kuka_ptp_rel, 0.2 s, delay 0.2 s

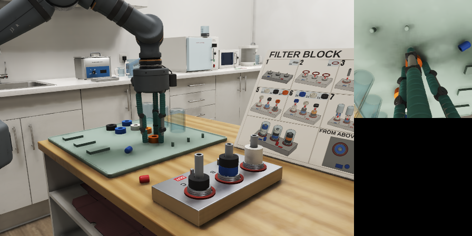R joints -70 90 47 76 -18 66 12, 536 -10 23, 0 -1 -100, -77 -64 0, 39. Torso joints 718. Base. Camera 40 -687 267, 64 74 -22, 75 -66 -2

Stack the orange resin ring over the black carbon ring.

GRIP(28.5)
